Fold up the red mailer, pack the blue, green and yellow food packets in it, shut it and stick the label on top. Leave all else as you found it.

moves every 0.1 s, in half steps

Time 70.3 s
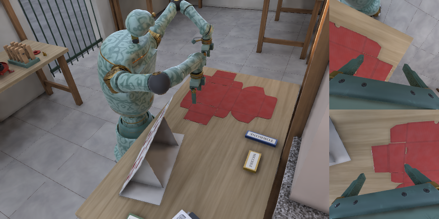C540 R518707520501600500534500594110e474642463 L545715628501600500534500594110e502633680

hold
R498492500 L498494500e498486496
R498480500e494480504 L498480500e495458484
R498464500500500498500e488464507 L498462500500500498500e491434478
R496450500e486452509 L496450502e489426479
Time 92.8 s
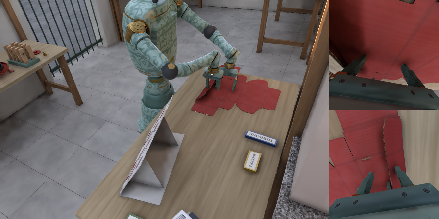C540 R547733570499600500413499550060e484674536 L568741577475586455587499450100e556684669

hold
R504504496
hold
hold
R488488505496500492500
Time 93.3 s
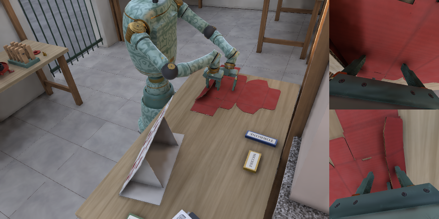C540 R547732570499600500413499550059e484674536 L568741577475586455587499450100e556684669

R473472514493500488512
R459468522
R457470524
R465462522500504502500
R475456511502512506497
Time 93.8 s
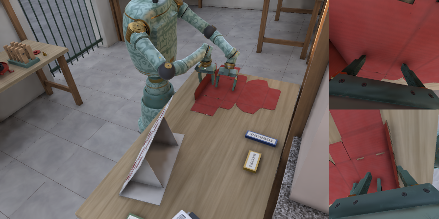C540 R538723575503600497414504551072e480670531 L568741577475586455587499450100e557684669

R492462494504530506500
R509474477506546506508
R534490458504558504500
R553502443502562502508
R557514437502564500500
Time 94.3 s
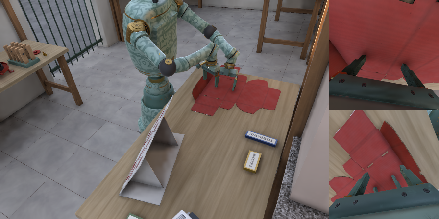C540 R545719566500600501447499585085e481664529 L568741577475586455587499450100e557684669

R552520435502566498508
R546526435502564498500
R546530435502564500508
R545536437502566500500
R541544442502566500507
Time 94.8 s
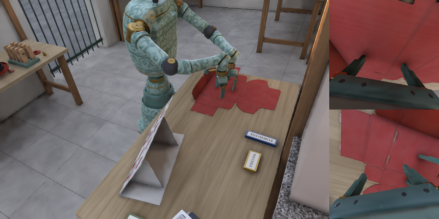C540 R557727549501600503505497600109e485665532 L568741577475586455587499450100e557684669

R539554448500562498500
R538562456500556500500
R525558473500536500500
R513548487500518498500
R506534496500508498500
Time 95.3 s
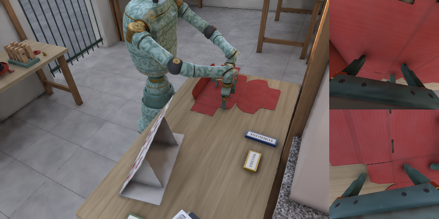C540 R563741541502600504540496592108e491670541 L568741577475586455587499450100e557684669

R502520500
R502510500
hold
hold
R502502502
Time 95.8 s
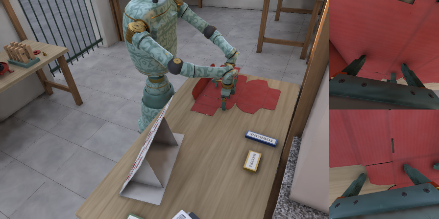C540 R563742541501600502541497591109e492670542 L568741577475586455587499450100e556684669

R504498506
R507498510
R507498512
R509500514
R509500516
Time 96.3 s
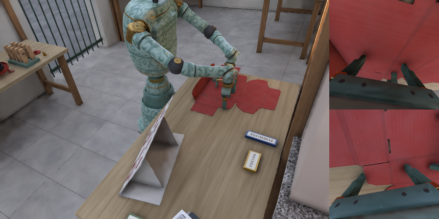C540 R564741543502600503541497591110e493670543 L568741577475586455587499450100e557684669

R509500516
hold
hold
R509498512495500486500
R509498510490502472500
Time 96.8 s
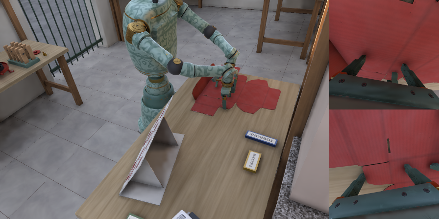C540 R565741543507600498542499591110e492671542 L568740577475586455587499450100e557684669

R508492508498508466500 L494522500
R508488508508512467500
R508486508513512477500
R508488506517510487500
R508490506520510493500
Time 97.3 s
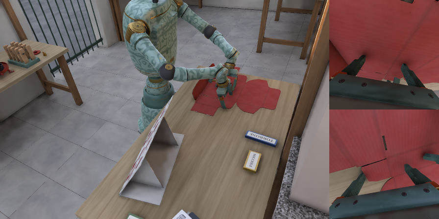C540 R566738542527596502549484586110e481673533 L568741577475586455587499450100e557684669

R508490506522510493500
R506486506528506496500
R504482506536498500500
R504480508538492504500
R505478510536488506500
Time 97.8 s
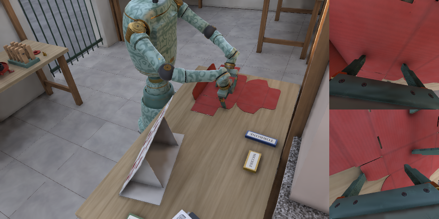C540 R567734543526593528549463578108e480672532 L568741577475586455587499450100e557684669

R502474508530486502500
R500470506524486497497
R502474506516492495500
R506478508510498495480
R510488507502500500500
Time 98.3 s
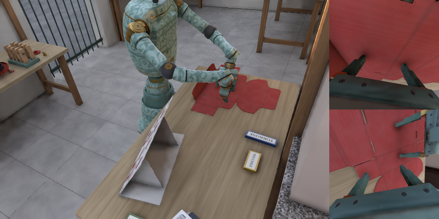C540 R567727545525586544543449575086e482671533 L568741577475586455587499450100e557684669

R514496505494500502480
R518502505482500503500
R518506503472500502480
R516508501466502504500
R514512499464502508482
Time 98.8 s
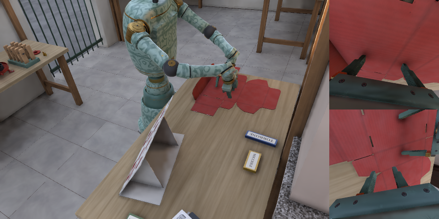C540 R571728546522594524545468584032e486669535 L568741577475586455587499450100e557684669

R512514497464502510500
R510514495465504512482
R506514492467504512500
R501510488469504512500
R497506490480502507500
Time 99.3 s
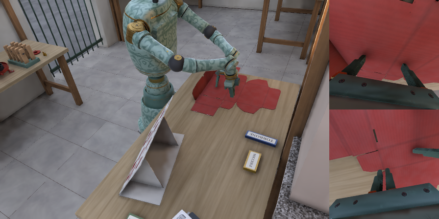C540 R573731544513599494549499587009e494666541 L568741577475586455587499450100e557684669

hold
hold
R502502498500500500491
hold
hold
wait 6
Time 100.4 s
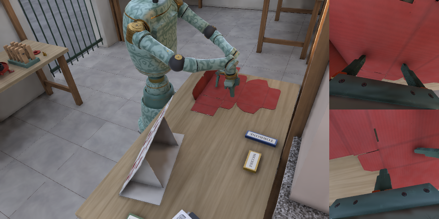C540 R573731544512599493549500587000e494666542 L568741577475586455587499450100e557684669

R502502496
hold
hold
hold
R473508485509490510540
R450520473515482517540
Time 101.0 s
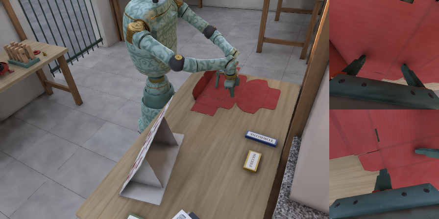C540 R571732543510599495547500588006e494666541 L568741577475586455587499450100e557684669

R457542474515482515540
R479558487511488509540
R494548496504494506540
R500526498502498502535
hold
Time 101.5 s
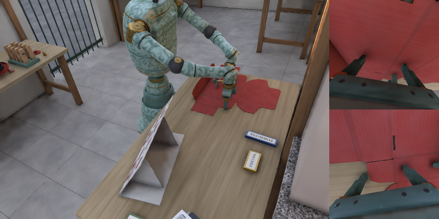C540 R565742540502600503538496592110e493670543 L568741577475586455587499450100e557684669

R502506498
hold
hold
R502502500
R504500504
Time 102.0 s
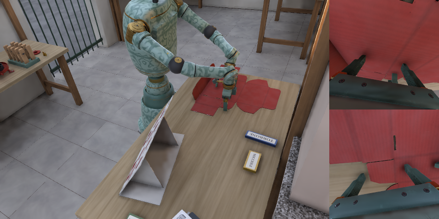C540 R565742540502600503538497592110e494670543 L568741577475586455587499450100e557684669

R506498508
R509498512
R509500512
R509502514
R507502510
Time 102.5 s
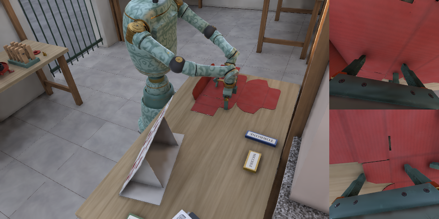C540 R566741542502600503538497592110e495670545 L568741577475586455587499450100e557684669

hold
hold
R506500506495502486500
R506498506491504474500
R508492506496508468500e447504447
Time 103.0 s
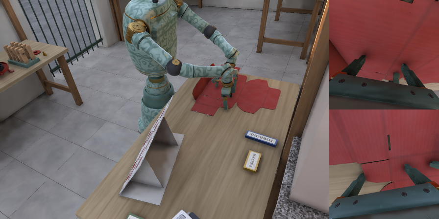C540 R567741542513599497540497591110e490671540 L568741577475586455587499450100e557684669

R508488506506514470500
R508486506513514477500
R506488504517512487500
R506490504520510493500
R506490504520510495500
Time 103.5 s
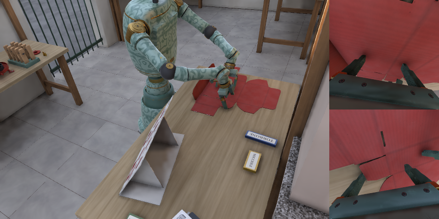C540 R568738541528596506549481585110e482672533 L568741577475586455587499450100e557684669

R504486504528506498500
R504482504536498502500
R502480504538492506500
R502478506534488506500
R503474510528486502500
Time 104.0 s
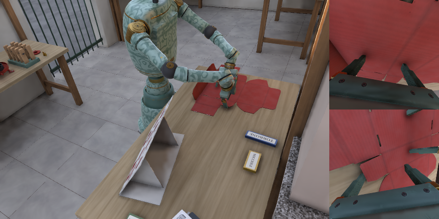C540 R568733541524591534546459579110e484671534 L568741577475586455587499450100e557684669

R503472510522486497500
R502480508514492497500
hold
hold
R502500502502500498500
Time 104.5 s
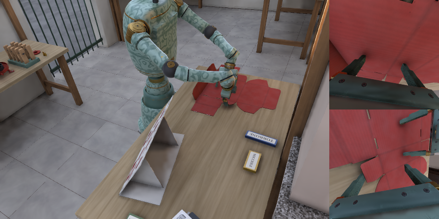C540 R568729543523588542542453577110e485670535 L568741577475586455587499450100e557684669

hold
hold
R504492506504500498495
R509486510508500498476
R513488509504500500500
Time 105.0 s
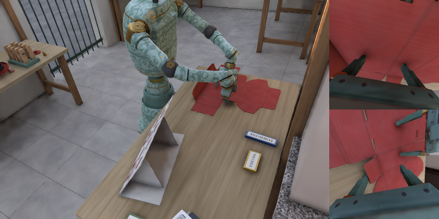C540 R569727544524586544541450576086e485670535 L568741577475586455587499450100e557684669

R516496507494500502479
R516502505482500501500
R516504503474500501481
R516508501468500504500
R516512499464502506481
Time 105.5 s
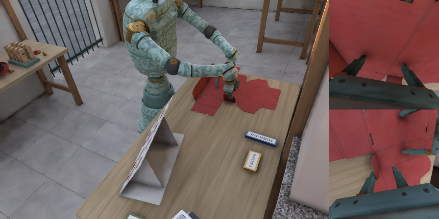C540 R573728545522594525543468585032e489668537 L568741577475586455587499450100e557684669

R514514499463504510500
R510514495465504512483
R506514494467504512500
R501512488468504510500
R499506490480502507500
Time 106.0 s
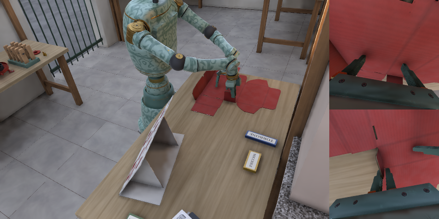C540 R574731544513599494548499588010e496665542 L568741577475586455587499450100e557684669

R500502496492500502500
hold
R500502498500500500490
hold
hold
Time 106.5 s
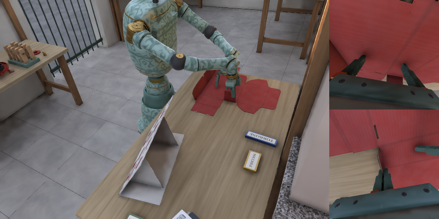C540 R574731543512599493548501588002e496665543 L568741577475586455587499450100e557684669

hold
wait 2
L498504498502498500500
L496490496
L468486500502498500500
L440490507
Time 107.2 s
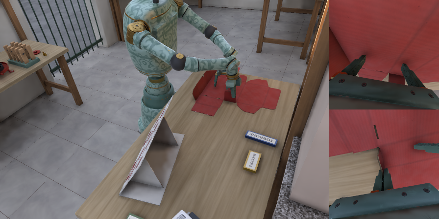C540 R574731543512599493548500588002e496665543 L563739577476587456588500452100e557684670

L437502514
R498500500 L455508511
R494496502 L474520507
R486490507 L488524505
R473478516500500498500 L494520504
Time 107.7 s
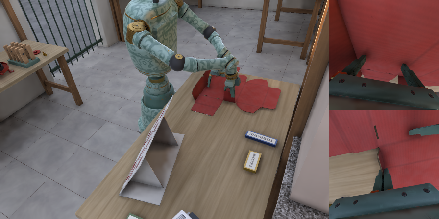C540 R573730544514599491548501588003e495665541 L555741579476586455587499451100e556687675

R457468526e464482456
R450472531502498500500
R448484533502496502500
R448492535502496502500
R446500535
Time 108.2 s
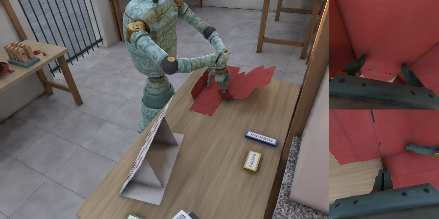C540 R561725550518598489550501587003e485662531 L555741579475586455587500451099e556687675

R448510533502496504500
R454520531
R456530529502496504500
R459538526
R471534520502496506500
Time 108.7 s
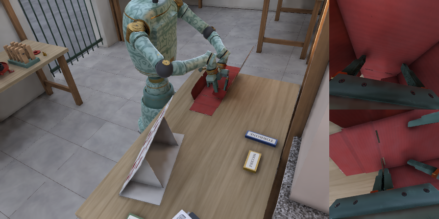C540 R550729556520597489549500587003e478664527 L555741579475586455587499451099e556687675

R486524509502496506500
R496518504
hold
R500518502502498506506
R500528502
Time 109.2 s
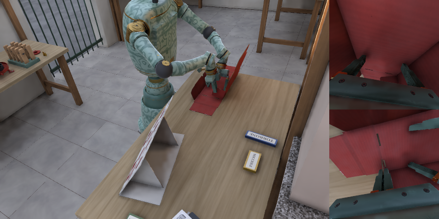C540 R549730556519598489548500588003e477665526 L555741579475586455587499451099e556687675

R502540502504498506500
R506548498502498504506
R506552498
R506554498
R504556498
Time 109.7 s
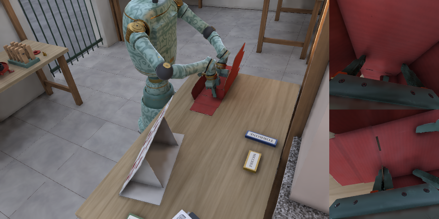C540 R550739556518598490548500588003e477669529 L555741579476586455587499451099e556688675

R504540498 L500520500502498500500
hold
hold
R504518498500498502490
R504520498
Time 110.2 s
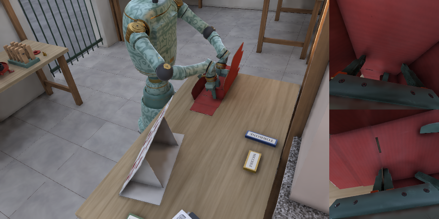C540 R549741556518598490548500588003e477671529 L555741579476586455587499451099e556688675

R502522498500500502500
R502524498
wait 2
R504508498502500506506
R506494498505500510500
R510482497505502510500
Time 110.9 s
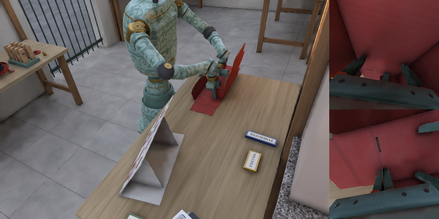C540 R550740556513599493548500588003e478670530 L555741579476586455587499451099e556688675

R512476497502502504500
R512474497
R512474497
R512476495
R512480495
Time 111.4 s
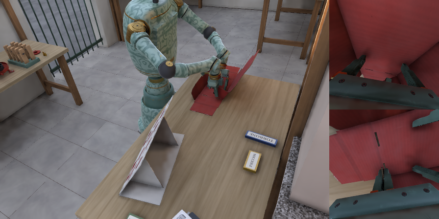C540 R552736555511599494549500587003e481668530 L555741579476586455587499451100e556688675

R510486497
hold
R504492500
hold
R502494500500498498510
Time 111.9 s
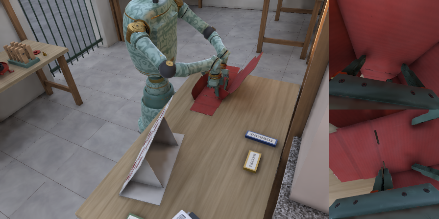C540 R553735555511599493549500587003e481667530 L555741579476586455587499451100e556688675

R502494500500500498506
hold
hold
R500504500500500500504
R500502500
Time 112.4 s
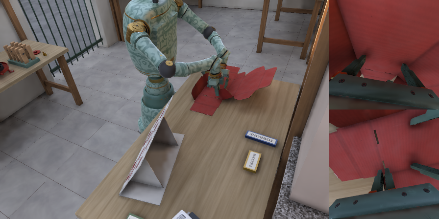C540 R553734555512599493549500587012e481667530 L555741579476586455587499451100e556688675

hold
hold
R502500498
R508498494
R517492489
R531484482498498500500
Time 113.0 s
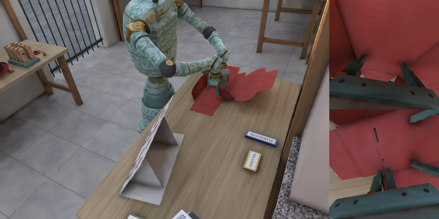C540 R554734554512599493549500587012e482667530 L555741579476586455587499451100e556688675

R545476477498500498500
R556470471
R558468469500500498500
R539478478
hold
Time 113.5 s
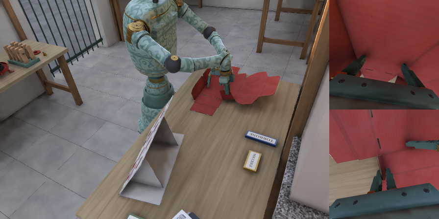C540 R567726547513599493549500587012e489663535 L555741579476586455587499451100e556688675

hold
R500502498500500500488
hold
R500502500
hold
